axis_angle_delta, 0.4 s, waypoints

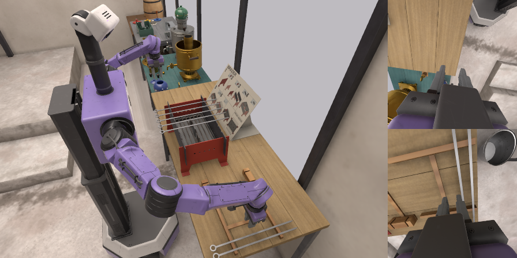R 485 -517 82, 0 0 -100, 0 -100 0, 21. L 324 473 232, 0 0 -100, -100 1 0, 35. Base. Camera 163 -889 991, 20 71 -67, 95 -30 -3

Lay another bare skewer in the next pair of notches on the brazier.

right position: -0.3 -2.9 -1.3; rotation: -0.18 -0.38 -0.91 0.8
left position: 0.0 0.0 0.0; rotation: -0.77 0.59 -0.26 0.2
base: 0.0 0.0 0.0
